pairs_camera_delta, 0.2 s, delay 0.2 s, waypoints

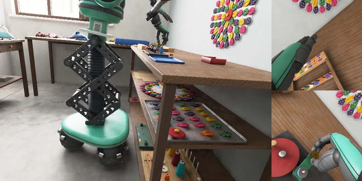R 190 -353 1214, -8 94 32, 93 -5 37, 17, tips 15 31 124, 26 61 125, 10 64 125, -9 40 63, -21 39 56. L 223 -610 1453, -9 94 32, -99 -6 -10, 29, tips 56 -104 74, 27 -143 97, 5 -153 102, -18 -145 97, -39 -121 88. Base. Camera 916, 9 -95 -31

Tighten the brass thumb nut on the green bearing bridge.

R: position x=+1 y=-3 z=+3 rotation rx=-1.3 ry=+14.0 rz=+4.8 grip=-14 thumb thumb_x=+5 thumb_y=+28 thumb_z=-11 index index_x=-4 index_y=-10 index_z=-3 middle middle_x=-4 middle_y=-15 middle_z=-6 ring ring_x=-1 ring_y=+0 ring_z=-4 little little_x=+0 little_y=+1 little_z=-3 | L: position x=+0 y=+0 z=+1 rotation rx=+0.0 ry=-0.1 rz=+0.2 grip=+1 thumb thumb_x=+0 thumb_y=+0 thumb_z=+0 index index_x=+0 index_y=-1 index_z=+0 middle middle_x=+0 middle_y=+0 middle_z=+0 ring ring_x=+0 ring_y=+0 ring_z=+0 little little_x=+0 little_y=-2 little_z=-3 | base forward=+1 left=+0 turn_left=+0.0
